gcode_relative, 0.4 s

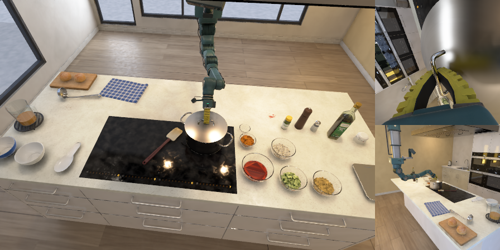R 722 43 1078, 76 2 -65, -65 -4 -76, 0. Base. Camera 1541 14 1985, -66 -6 -75, -11 99 1

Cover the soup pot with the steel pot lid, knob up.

G91 G1 X-8.5 Y-0.2 Z-4.8 A0.0 B0.0 C0.0 S0.5
